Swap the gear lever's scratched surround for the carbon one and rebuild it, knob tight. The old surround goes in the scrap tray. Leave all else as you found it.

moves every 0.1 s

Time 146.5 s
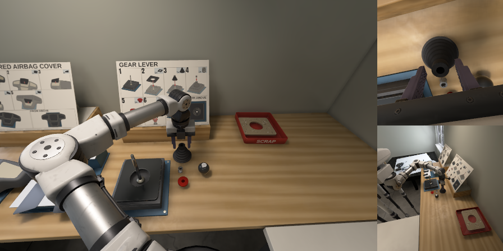C539 R491627370500600500600500506052e432565302

hold
hold
hold
hold
R500498500
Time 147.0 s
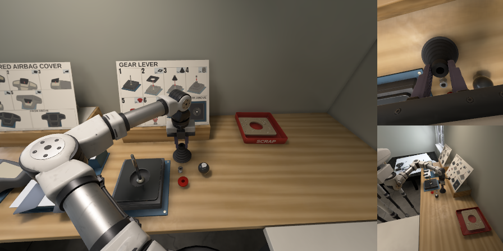C539 R491627370500600500600500506029e432565302

R500488500500500500494
R499474500
R499460500
R500450500
R500445500
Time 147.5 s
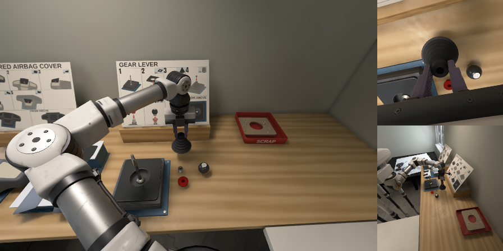C539 R491608370500600500600500506029e433558301

R499444499
R495445496
R490447491
R482452483
R475459476
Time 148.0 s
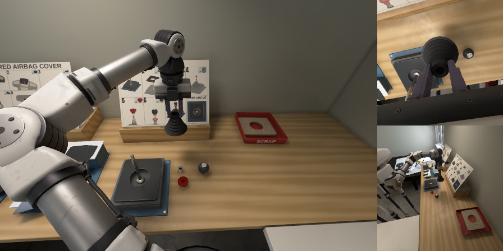C539 R486580364500600500600500506029e434544295

R469470469e483493468
R465480465
R461489463
R460495461
R460499461
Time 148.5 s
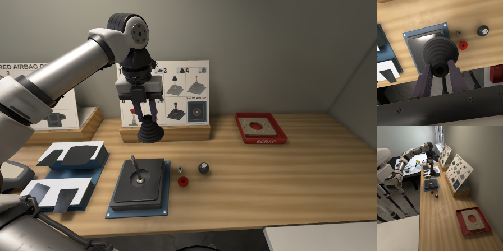C539 R466572344500600500600500506029e424544273

R462503462
R469513469e490505456
R478524478e494503464
R489534489
R496541497
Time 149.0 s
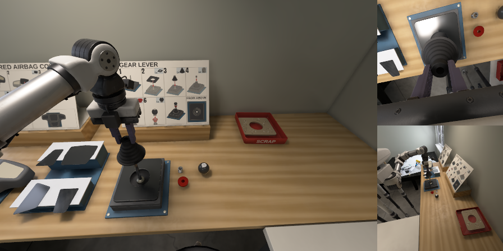C539 R453584332500600500600500506029e418549254

R500542500
R501540500
R501538500501500500500
R500536500
R500534500
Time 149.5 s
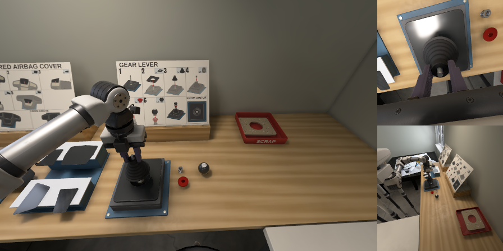C539 R453605332500600500600500506029e414559252

R500530500
R500522500
R500514500
R501507500
hold
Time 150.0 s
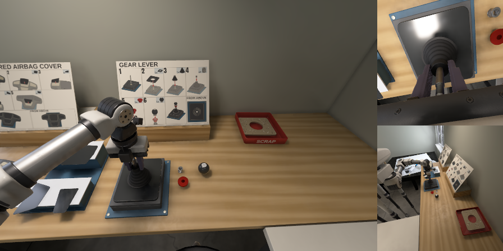C539 R454614332500600500600500506029e413564252

hold
hold
R500500500500500500512
hold
hold
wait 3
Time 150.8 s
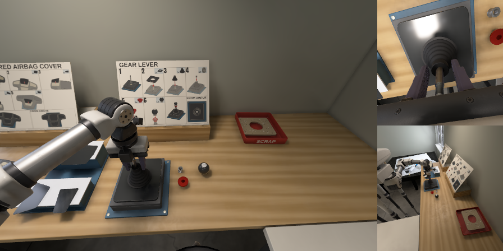C539 R454614332500600500600500506041e413564252

R499492500
R499479500
R500465500
R500454500
R507454504
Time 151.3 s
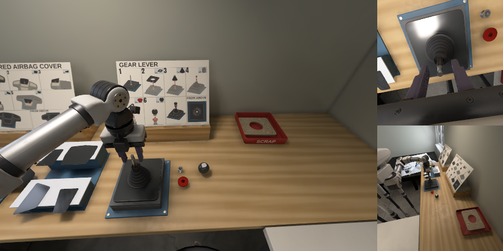C539 R454603332500600500600500506041e415557252

R519464510
R532478515
R541491519
R545502521
R545508522
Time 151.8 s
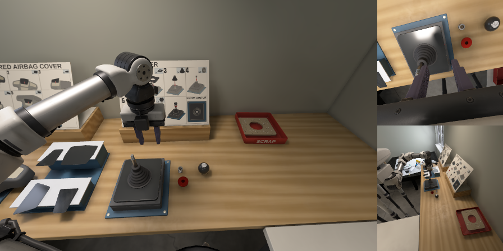C539 R471590341500600500600500505041e420548267

R542516520
R537526517
R530536513
R520544509
R511549505
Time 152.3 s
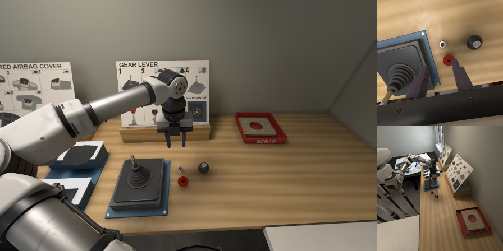C539 R488603349500600500600500505041e426550285

R505550502
R502549500
R500548500e496526506
R500542500
R500532500
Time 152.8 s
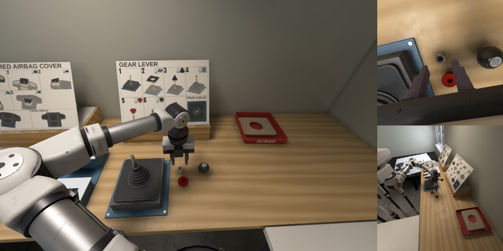C539 R490631350500600500600500506041e424562289

R500519499500500500500
hold
R500501500
hold
hold
R500511500
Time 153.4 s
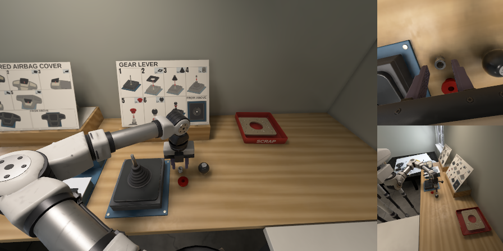C539 R490636350500600500600500506041e424565289

R500519500
R500515500
hold
R500500500
hold
R500500500500500500475
hold
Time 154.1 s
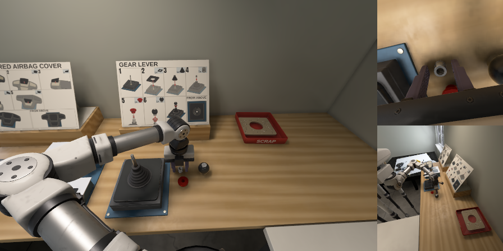C539 R490642350500600500600500505041e424567290

hold
hold
hold
hold
R500498500
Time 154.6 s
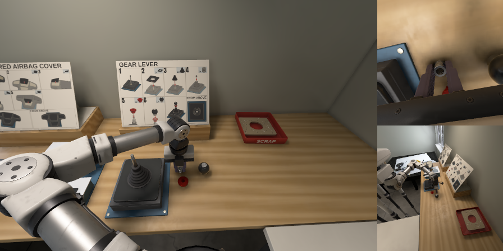C539 R490642350500600500600500505021e424567290

R500488500
R500476500
R500463501
R500453501
R499448500
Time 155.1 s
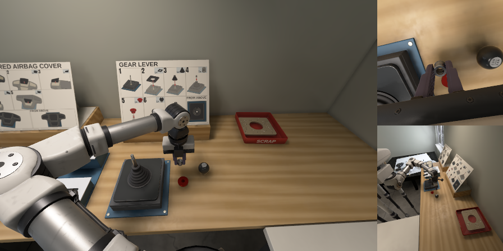C539 R490630350500600500600500506021e424560288

R499447500
R497447499
R494448498
R486451494e499484485
R477456490
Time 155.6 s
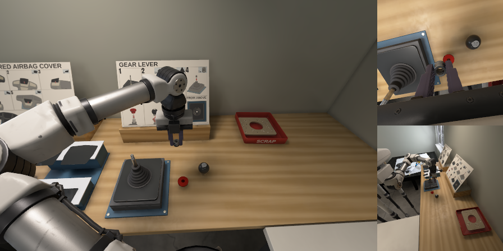C539 R487598348500600500600500505021e426548282

R467467485
R459477481
R454487478
R453496477
R455504479
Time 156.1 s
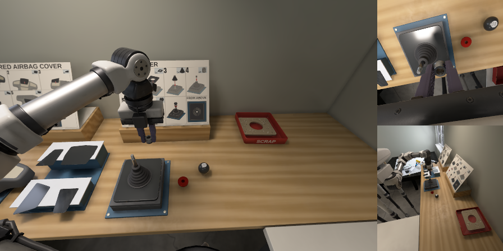C539 R465587338500600500600500506021e419548262

R460510481
R474516488
R489520495
R498514499
hold
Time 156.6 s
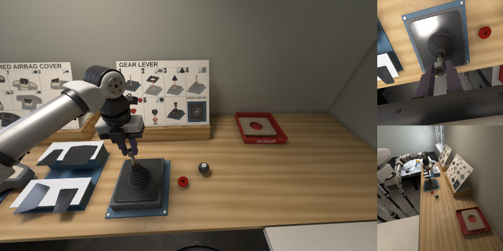C539 R453595332500600500600500505021e416555252

R500500500
hold
hold
R500502500
R500504500
R500506500
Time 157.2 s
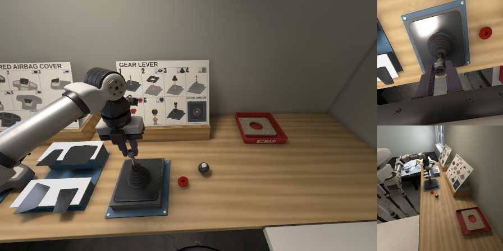C539 R453596332500600500600500506021e415555252

R500506500
R500505500
R501505500
R501505500
R500505500
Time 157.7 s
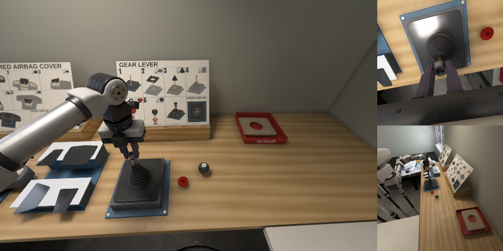C539 R454599332500600500600500506021e415556252

R500506500
R500506500
R500505500
R500505500
R500505500
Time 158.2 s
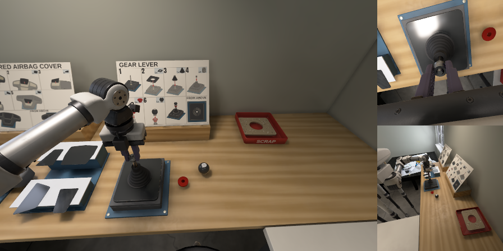C539 R454602332500600500600500506021e415558252

R500505500
R500505500
R500506500
R500506500
R500505500
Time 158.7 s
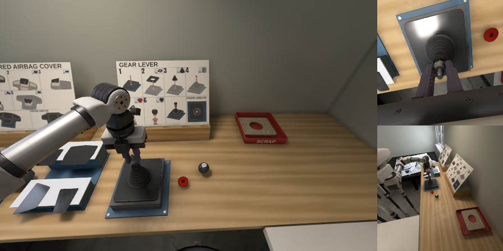C539 R454605333500600500600500506021e414559252

R500505500
R500505500
R500505500
R500505500
R500506500
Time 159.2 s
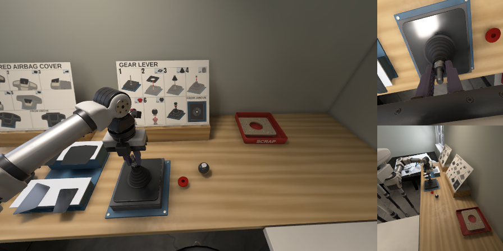C539 R454608333500600500600500506021e414561252

R500506500
R500505500
R500505500
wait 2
R500501500500500500537
hold
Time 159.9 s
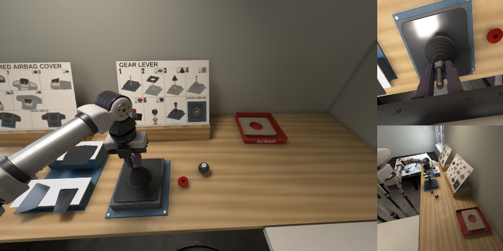C539 R454610333500600500600500506021e414562252

hold
hold
hold
hold
R500500500
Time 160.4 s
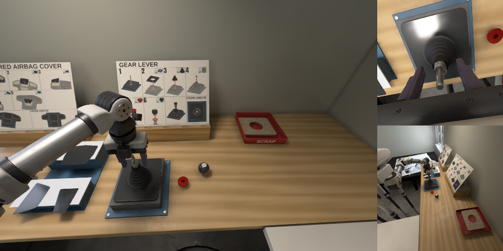C539 R453610333500600500600500506058e414562252

hold
R500499500
R500490500
R500479500
R500467500
R502460501
